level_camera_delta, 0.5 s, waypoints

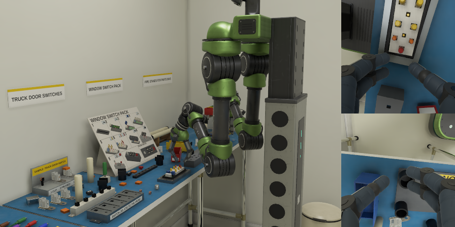R 348 450 2159, 0 100 0, -28 -1 -96, 24, tips 0 -21 146, 12 20 147, -12 20 147. L 44 488 1711, 6 100 -8, -93 8 36, 27, tips 0 24 145, 12 -20 146, -12 -20 146. Base. Camera 545, 0 16 99, 100 1 0

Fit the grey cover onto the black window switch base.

R500500500500500500501t500500500i500500500m500500500 L560505617507507502545t500521500i500476500m500476500 B500500500
